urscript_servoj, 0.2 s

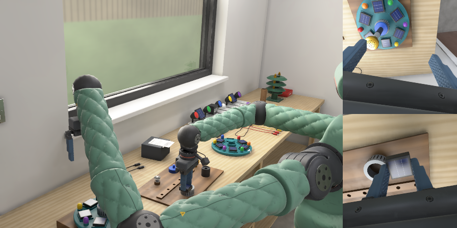R joints 87 -2 -89 102 86 -92 79, 533 318 79, 0 0 -100, -42 91 0, 39. L joints -19 87 46 105 94 -116 15, 545 716 309, 0 0 -100, 0 100 0, 110. Torso joints 559. Base. Camera -465 1154 804, 76 -57 -31, -59 -81 4
servoj([1.5149, -0.0406, -1.5507, 1.7737, 1.5092, -1.5980, 1.3763]) # right
rq_move(165) # right
servoj([-0.3289, 1.5269, 0.7951, 1.8335, 1.6468, -2.0269, 0.2564]) # left
rq_move(0) # left
set_torso([0.559])
set_base([0.000, 0.000, 0.0000])

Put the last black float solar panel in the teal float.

servoj([1.5519, 0.0489, -1.5205, 1.8169, 1.5547, -1.6183, 1.2956]) # right
rq_move(178) # right
servoj([-0.3246, 1.5375, 0.7990, 1.8250, 1.6559, -2.0334, 0.2560]) # left
set_torso([0.549])
set_base([0.000, 0.000, 0.0006])
